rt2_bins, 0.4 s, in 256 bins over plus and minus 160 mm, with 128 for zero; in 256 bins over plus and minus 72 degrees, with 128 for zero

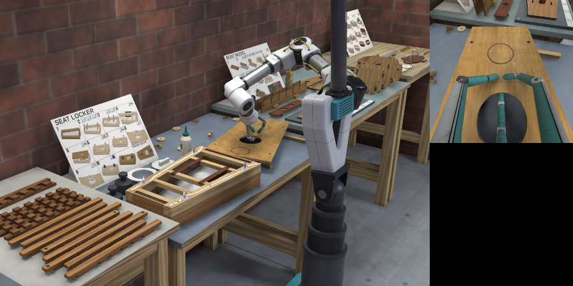R 518 -315 67, 17 -68 -72, -93 14 -35, 19, tips 0 -13 199, 10 5 198, -20 11 201. Base. Camera -725 1713 971, 54 -75 -37, -81 -59 1

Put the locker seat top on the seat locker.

0 128 128 137 128 129 128 249 128 128 128 128 128 128 128 128 128 128 128 128
